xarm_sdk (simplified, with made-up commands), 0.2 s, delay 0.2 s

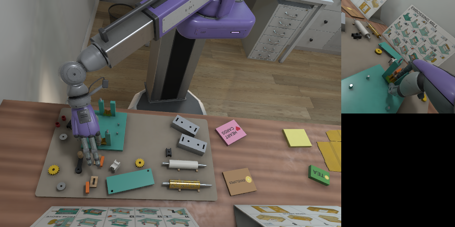R 492 -492 55, 3 6 -100, 99 14 4, 54, tips 27 39 122, 21 66 123, 4 150 97, -18 141 93, -17 29 64. Base. Camera 885 -458 766, -52 28 -81, 23 96 18
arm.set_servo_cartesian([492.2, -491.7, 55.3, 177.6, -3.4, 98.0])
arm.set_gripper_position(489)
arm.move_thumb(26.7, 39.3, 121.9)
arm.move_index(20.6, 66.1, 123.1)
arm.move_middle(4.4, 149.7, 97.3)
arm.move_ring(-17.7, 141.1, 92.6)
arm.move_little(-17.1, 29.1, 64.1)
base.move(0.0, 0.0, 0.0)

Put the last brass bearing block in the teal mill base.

arm.set_servo_cartesian([491.8, -491.7, 45.0, 177.7, -3.3, 98.0])
arm.set_gripper_position(351)
arm.move_thumb(26.6, 58.5, 113.5)
arm.move_index(20.2, 44.5, 116.7)
arm.move_middle(4.4, 149.9, 97.6)
arm.move_ring(-17.4, 141.1, 93.3)
arm.move_little(-17.1, 29.2, 64.1)
base.move(0.2, -0.1, 0.0)
